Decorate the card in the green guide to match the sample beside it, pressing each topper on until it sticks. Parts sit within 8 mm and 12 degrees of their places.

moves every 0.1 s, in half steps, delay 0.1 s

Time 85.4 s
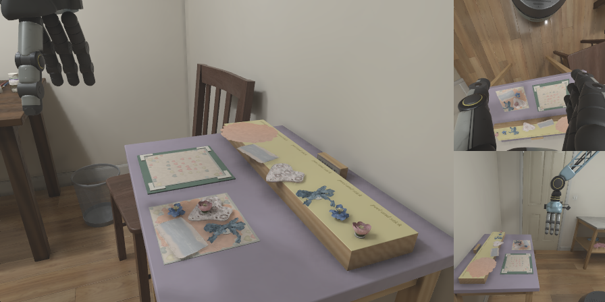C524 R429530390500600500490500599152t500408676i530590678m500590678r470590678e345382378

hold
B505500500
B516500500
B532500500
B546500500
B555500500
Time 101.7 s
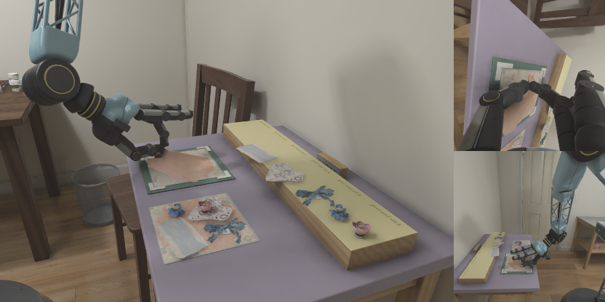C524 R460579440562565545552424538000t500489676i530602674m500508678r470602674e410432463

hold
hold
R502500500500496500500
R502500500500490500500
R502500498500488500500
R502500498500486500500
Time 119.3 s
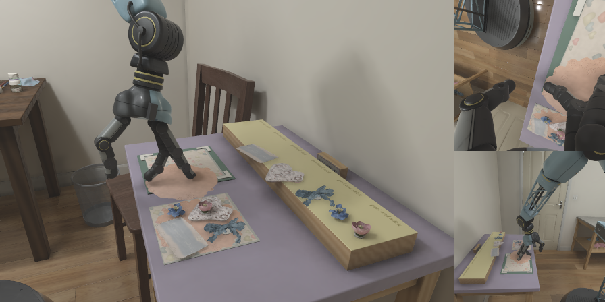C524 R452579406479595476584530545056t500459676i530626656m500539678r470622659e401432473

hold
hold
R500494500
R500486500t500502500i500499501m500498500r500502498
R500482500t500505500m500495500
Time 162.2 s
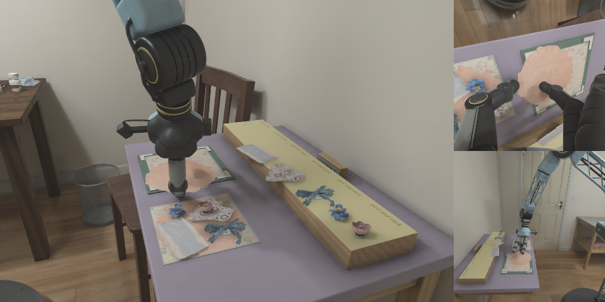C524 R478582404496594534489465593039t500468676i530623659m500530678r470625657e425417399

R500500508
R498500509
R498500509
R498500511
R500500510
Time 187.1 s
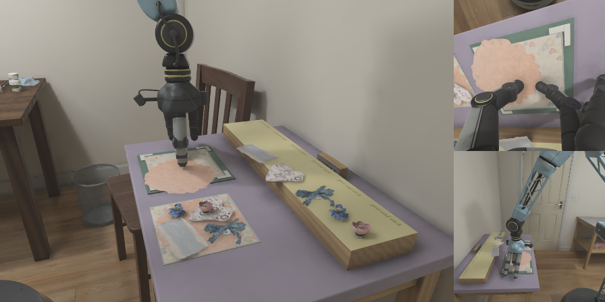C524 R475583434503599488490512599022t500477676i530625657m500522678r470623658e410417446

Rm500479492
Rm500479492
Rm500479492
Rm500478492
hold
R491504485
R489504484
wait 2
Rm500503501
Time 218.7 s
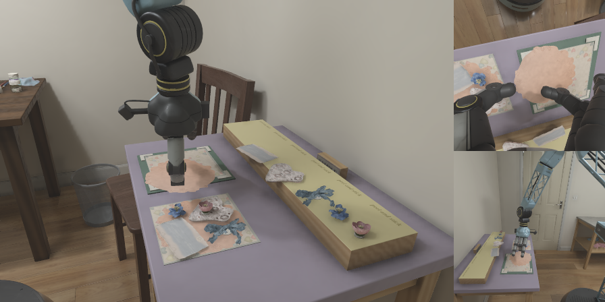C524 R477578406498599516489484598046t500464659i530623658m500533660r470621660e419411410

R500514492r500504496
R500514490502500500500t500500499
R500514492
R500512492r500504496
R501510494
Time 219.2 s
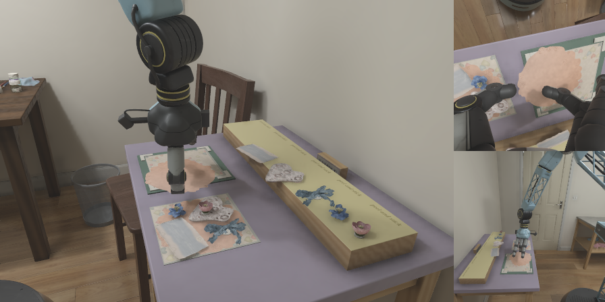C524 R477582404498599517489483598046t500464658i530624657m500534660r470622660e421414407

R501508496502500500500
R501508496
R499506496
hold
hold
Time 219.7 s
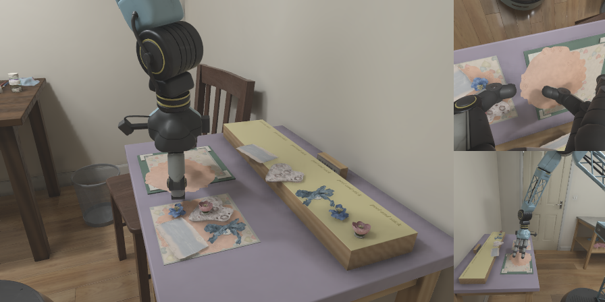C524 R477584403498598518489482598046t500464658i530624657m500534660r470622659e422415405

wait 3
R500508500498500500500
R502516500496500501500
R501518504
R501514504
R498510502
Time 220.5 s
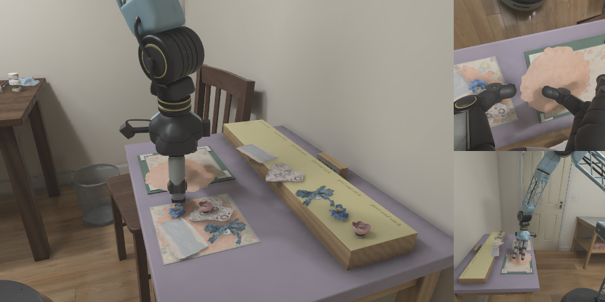C524 R477587404498599516489484598046t500464658i530624657m500534660r470622659e424417407

R500506502
R501504504
R499502504
hold
hold
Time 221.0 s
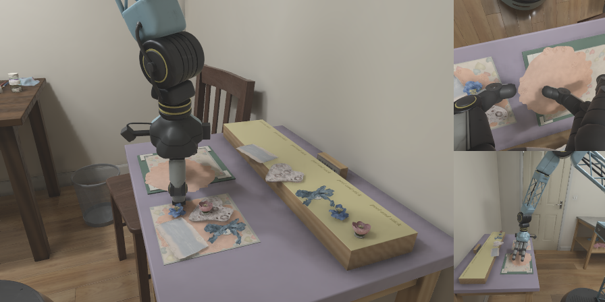C524 R477588405498599516489484598046t500464658i530624657m500534660r470622659e424418407

R500500500
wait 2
R500500502496500499500e497500525
R499500504491500498500e493502540
R498500509
R499500506496500501500
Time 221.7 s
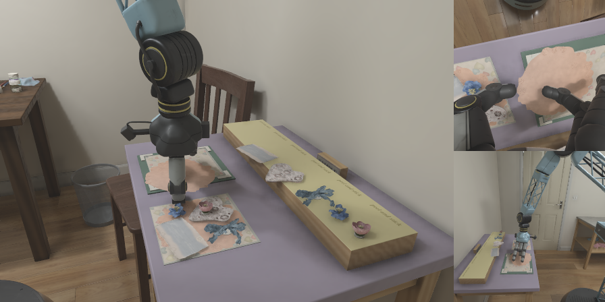C524 R477588406499599512489488599046t500464658i530624657m500533660r470622659e423418412

R501500506
R500500510
R498500509
hold
hold
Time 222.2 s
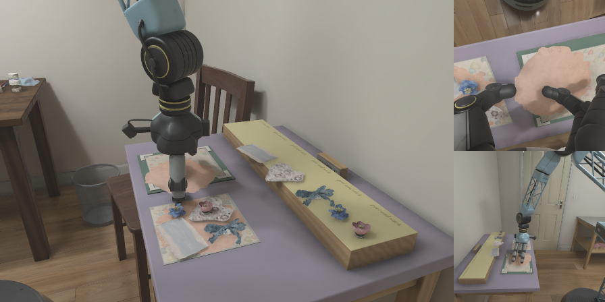C524 R477588407498599512489488599046t500464658i530624657m500533660r470622659e423418414

hold
Rt500501500
hold
R500500502
hold
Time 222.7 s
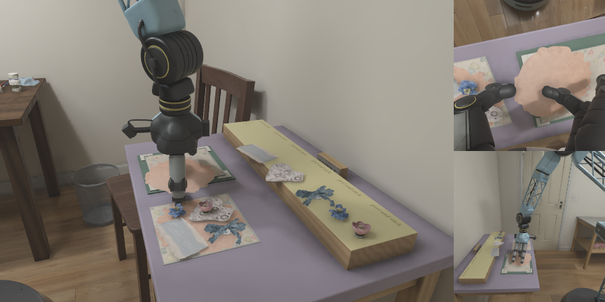C524 R477588407498599512489488599047t500464658i530624657m500533660r470622659e423418414

hold
R500496500502500500500t500502500
R500492500504500499500
R500490500506500501500
R500490500508500500500
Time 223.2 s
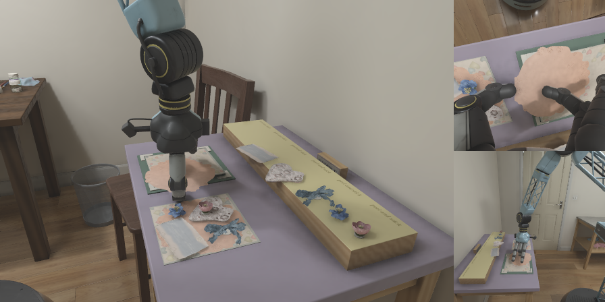C524 R477587407498599514489486598046t500464658i530624657m500533660r470622659e423417412

R500490500508500500500
R498488502508500500500
R498488502508500500500
R498488502511500502500
R499490504511500502500
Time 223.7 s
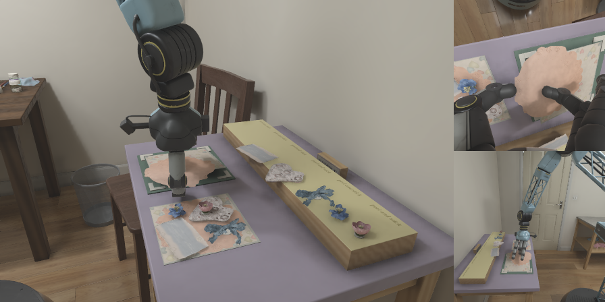C524 R477584408497598522489478597046t500464658i530624657m500533660r470622659e423415405

R501490504508500500500
R501490504508500500500
R499492506508500500500
R500496502506500501500
R500498500
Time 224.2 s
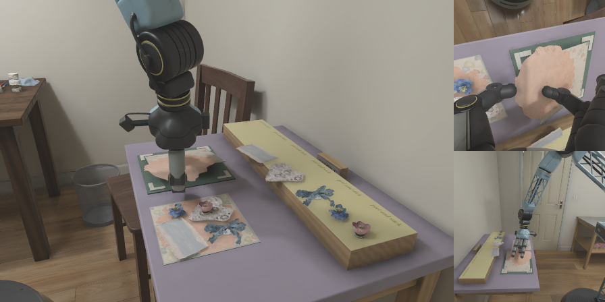C524 R477582409497596529489471595045t500465658i530624657m500533660r470622659e422415399

hold
hold
hold
R498502500494500499500
R498504502485500499500t500500499
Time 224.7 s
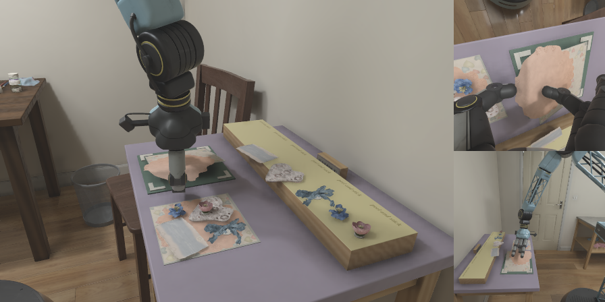C524 R477582409497596528489472595045t500465658i530624657m500533660r470622659e422414400

R499504504479500498500t500499500
R499504504477500498500
R499506504475500497500
R499506504475500497500t500502500
R499506504475500499500t500503499
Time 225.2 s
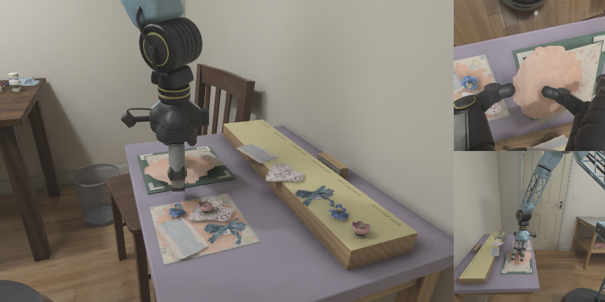C524 R477583409499600509489491599049t500461660i530624657m500533660r470622659e420415417

R499504504477500498500t500505499m500501501
R499504504479500498500
R499504504483500497500t500506499
R499504504485500499500t500507499
R499504504489500498500t500508498e490514553
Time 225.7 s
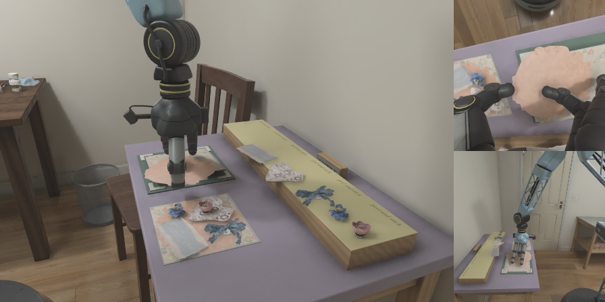C524 R477584409501600493489507599049t500461661i530624657m500533660r470622659e417418434

R499502504494498499500t500508498m500501500
Rt500508498
R498500502498500500500t500508498m500500499
Rm500499500
hold
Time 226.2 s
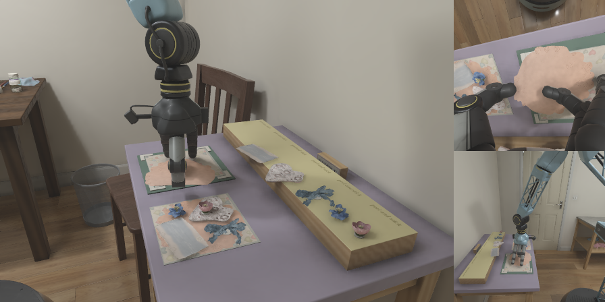C524 R477584409501599490489510599047t500464661i530624657m500534660r470622659e416419439

R498500502
hold
hold
R499496504502500500500t500505498
R499490506504500501500
R497486507508500500500t500504498
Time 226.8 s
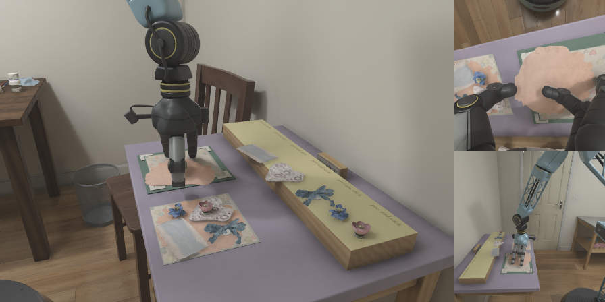C524 R477584409501600490489510599046t500464661i530624657m500533660r470622659e416418438

R497484507510500500500
R497484507513500502500t500504497
R498484509513500502500
R501484506513500502500
R499488504513500502500t500500499
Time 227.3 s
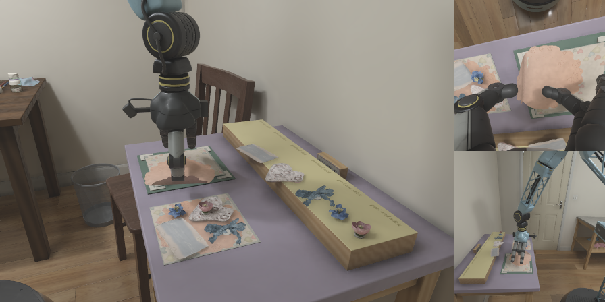C524 R476580411500600499488501599043t500467658i530624657m500533660r470622659e415413429

R501492504
Rt500499500
Rt500498500
hold
Rt500497501
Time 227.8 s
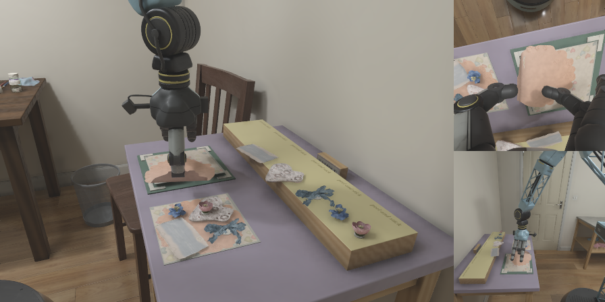C524 R476579412500600504488496599043t500467658i530624657m500533660r470622659e416412426

hold
Rt500498501
Rt500498501
R500500500502500500500
R498498500513500502500
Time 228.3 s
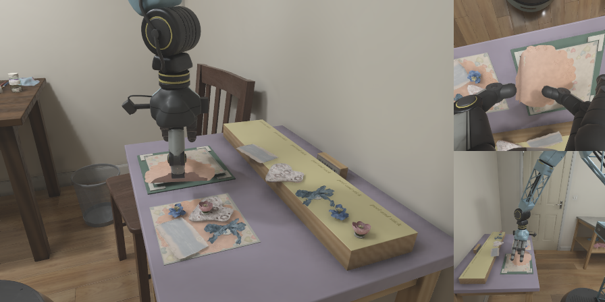C524 R476579412500600504488496599046t500464659i530624657m500533660r470622659e416412425

R498498500523500504500
R500496498531500504500
R500496502533500504500
R500496502535500503500
R500498500535500503500e518514405
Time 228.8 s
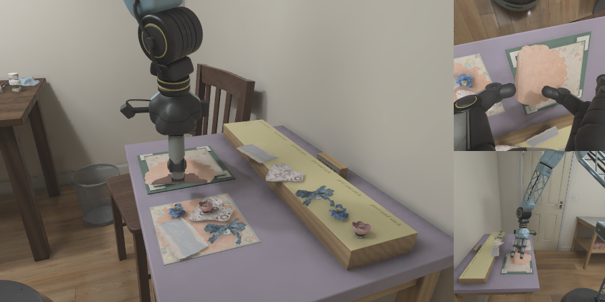C524 R476578413497597525489474596047t500463659i530625657m500533660r470622659e420412402

R500498500533502504500
R500498502531502504500
R500502500521500502500
R500510498513500502500t500501500
R498516502504500501500
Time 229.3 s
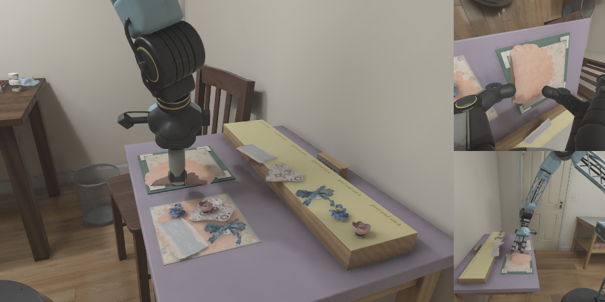C524 R476578413495588547490453587046t500464659i530625657m500533660r470622659e424416386

R498518502498500500500
R498520502489500498500t500497502
R498520502484500499500t500494503
R498520502477500498500
R498522500475500499500t500491504
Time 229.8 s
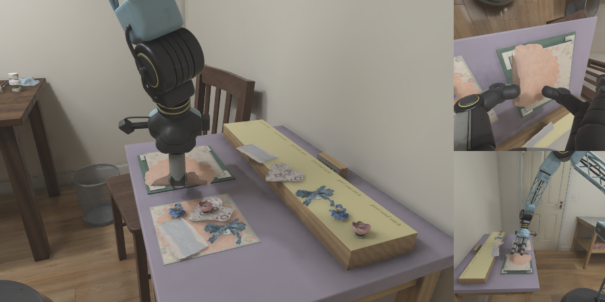C524 R476581413495591541489459591039t500471655i530625657m500533660r470622659e424416393

R498518500482500500500t500490505
Rt500487506
hold
Rt500486506
hold
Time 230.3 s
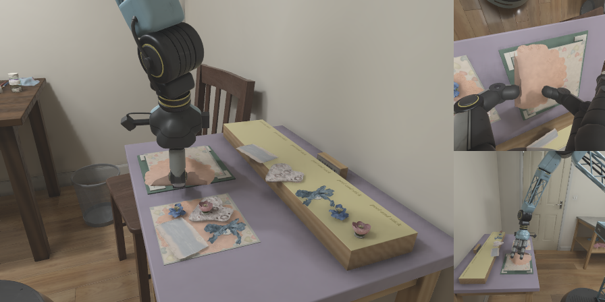C524 R476582413497595531489469594041t500469654i530625657m500533660r470622659e423415400

R500508500t500493504
Rt500502499
Rt500505498
R500500502
hold
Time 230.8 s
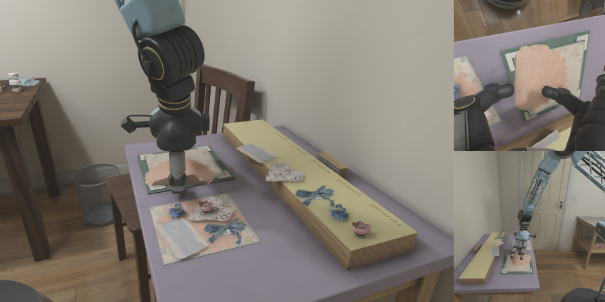C524 R476583413496595531489469594048t500462659i530625657m500533660r470622659e424416399

hold
hold
Rt500501500
hold
hold
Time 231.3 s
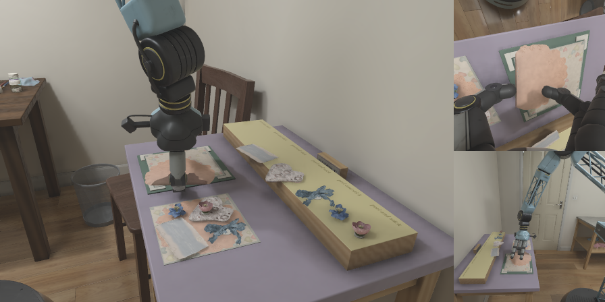C524 R476584413496595531489469594046t500464658i530625657m500533660r470622659e424416400

R500504498496500499500t500502500m500498500r500503497
R500506498493500497500t500500501i500499501m500498499r500502498
R500506498491500498500t500502500i500496503m500495498r500499500
R501506496490500500500t500501500i500501500m500497500r500503497
R501506496490500500500t500503500i500501499m500496501
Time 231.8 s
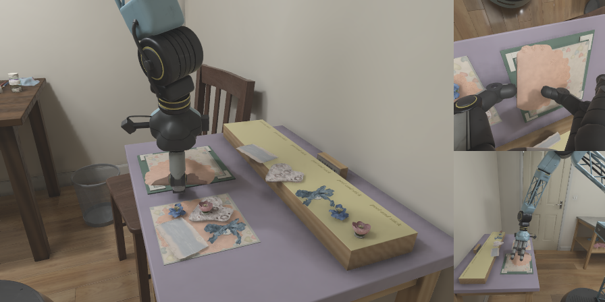C524 R476585413497596527489473596042t500465658i530623658m500530659r470619662e424416404

R501506496489500498500t500505500m500496501
R501506494489500498500t500506500m500495500
R501506494490500500500t500507500m500495500
R501506494490500500500t500504500m500495500
R499504496491500498500t500505499m500495500
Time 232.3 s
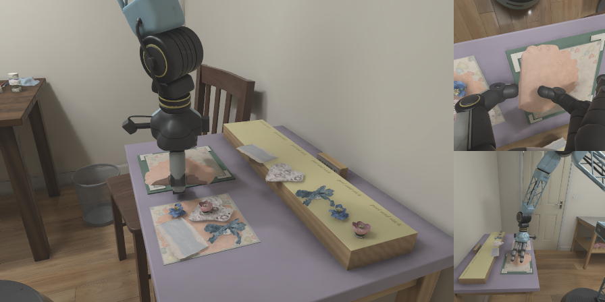C524 R477586411498598518489482598029t500471658i530624657m500524660r470620661e423417411

R499502494491500498500t500507499m500495500
R499502494494500499500t500505499m500495500
R501504494494500501500t500506500m500495500
R501502494t500503500m500495500
R501502496498500498500t500503500m500495500
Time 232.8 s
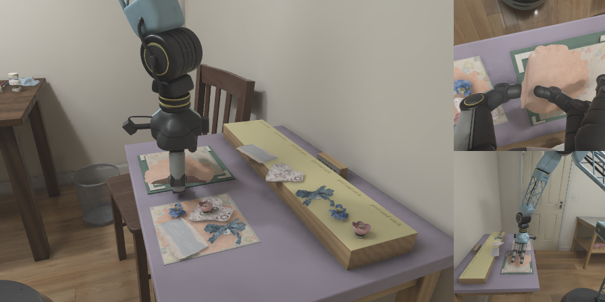C524 R477587409498599512489488599015t500478658i530624657m500517660r470620661e423417415

R499500494498500498500t500504500m500495500
R499500494t500504500m500495500
Rt500505500m500495500
R502502498t500505499m500495500
Rt500505499
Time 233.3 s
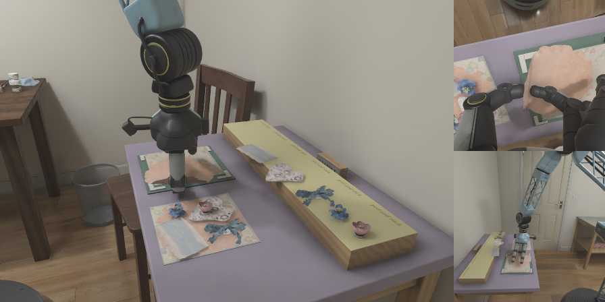C524 R477587408499599511489489599004t500483659i530624657m500510660r470620661e423417415

Rt500505500m500500499
Rt500505500
Rt500500499i500500501m500496498
Rt500500499i500497503m500492497r500501499
Rt500501498i500493506m500489495r500497503
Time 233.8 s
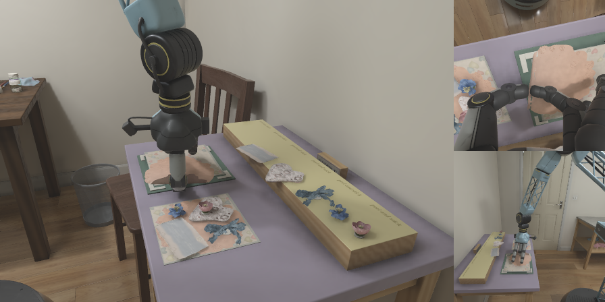C524 R477587408499599511489489599000t500487658i530625657m500510660r470620661e423417415

Ri500493506r500493505
R500500498t500503498i500492506m500492496r500493505
Ri500492506r500493505
Ri500492506r500492505
Rt500503499i500492505r500492505
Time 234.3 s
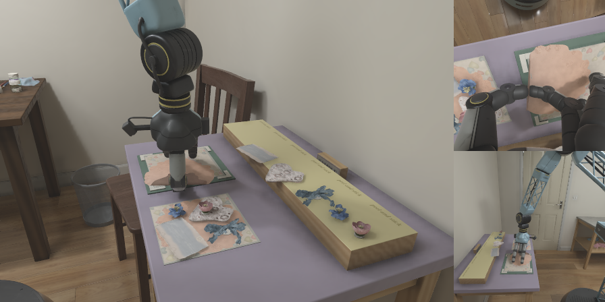C524 R477587408499599511489489599000t500487657i530614666m500507659r470611668e423417415

Rt500504499i500492505m500492496r500493504
Rt500505498i500492505m500490495r500493504
R500498498498500500500i500492505r500494503e497502515
R499498496496500501500t500506497i500492504m500490494r500495502
R499498496496500499500m500490494r500496502
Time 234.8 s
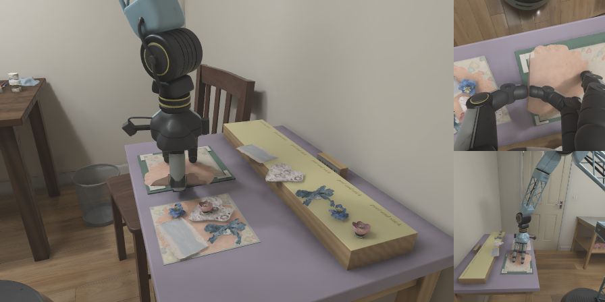C524 R477587408499599510489490599000t500487657i530602673m500506660r470600674e422418417

R501498494496500499500r500496502
Ri500495502r500495502
R499500496r500496502
hold
hold
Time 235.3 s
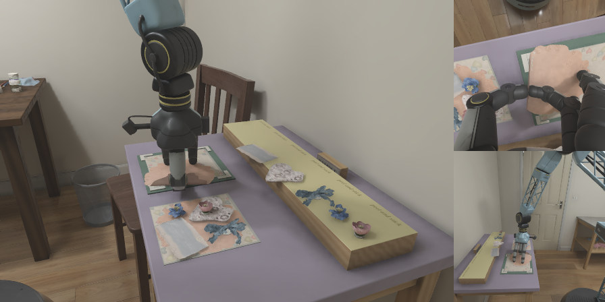C524 R477587407499600509489491599000t500488657i530599674m500506660r470599675e422417418

hold
hold
R500498498496500499500
R500496498492500500500
R500496498492500500500
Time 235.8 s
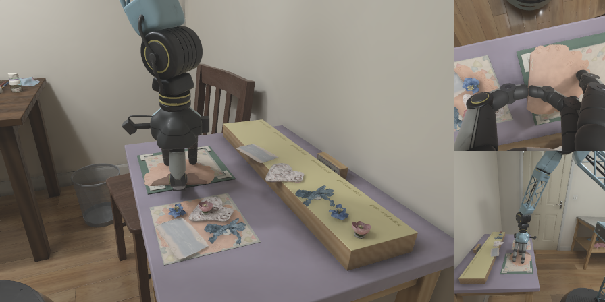C524 R477586407499600507489493599000t500488657i530598674m500506660r470598675e421417419

R500496500492500500500
R500498500492500500500
R498498500490500500500
R498500500492500500500
hold
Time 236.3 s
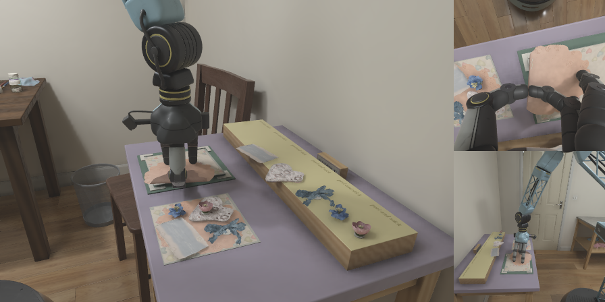C524 R477585407500600504489496599000t500487657i530598674m500506660r470599675e420417423

hold
hold
hold
Rt500509495i500498501m500484490r500497501
Rt500511493m500482487
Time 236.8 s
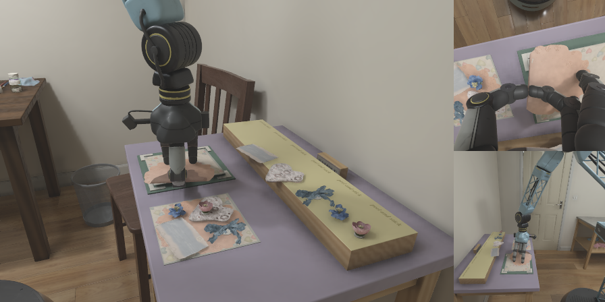C524 R477585407500600504489496599000t500488657i530598674m500506660r470599675e420417423

Rt500512493i500497502m500481487
R500506500494500499500r500496502
Rm500480487
R500506500i500496502
hold
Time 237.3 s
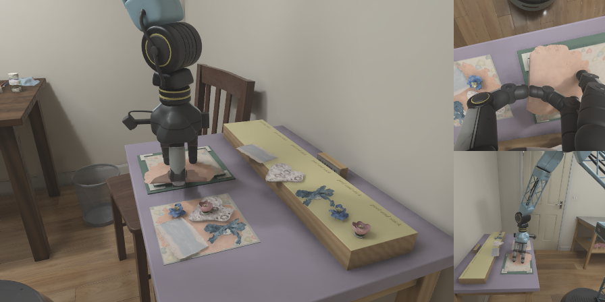C524 R477585407500600504489496599000t500488657i530598675m500506660r470599674e420417423

R498506500492500500500
hold
hold
R500508498
hold
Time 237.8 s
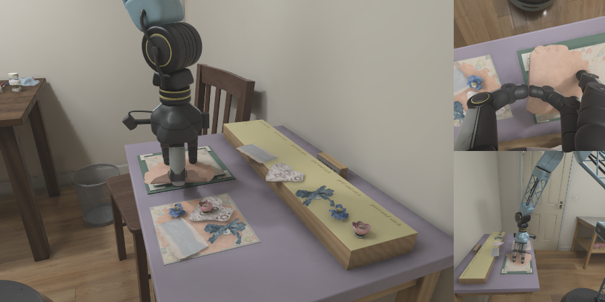C524 R477585407500600504489496599000t500488657i530598675m500506660r470599674e420417423

hold
hold
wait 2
R498508500489500498500
hold
R498508500487500498500
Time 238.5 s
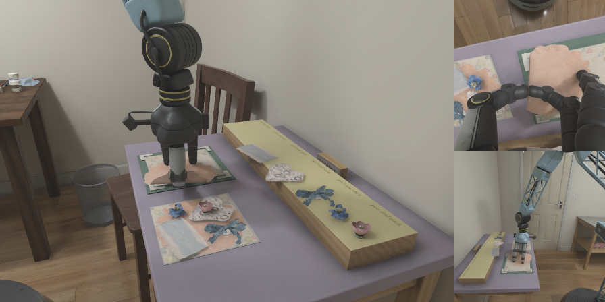C524 R477585407500600503489497599000t500488657i530599675m500506660r470599674e420417424

hold
hold
hold
hold
hold
hold
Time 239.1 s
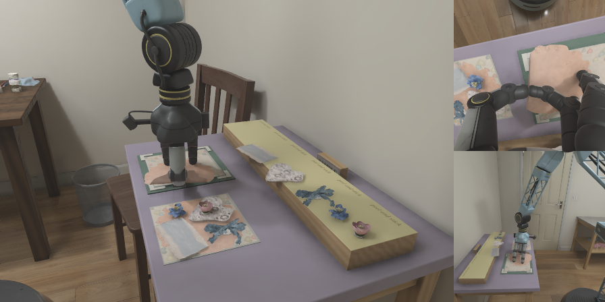C524 R477585407500600502488498599000t500488657i530599674m500506660r470599674e420417425

R498508500487500498500
R498506502484500499500
R498504502484500499500
R498504502483500497500
R498504502483500497500
R498504502481500498500
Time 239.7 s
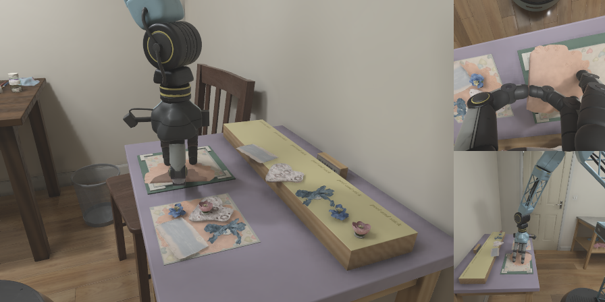C524 R477584408501600498488502599000t500488657i530599674m500506660r470598674e418417430

hold
hold
hold
hold
hold
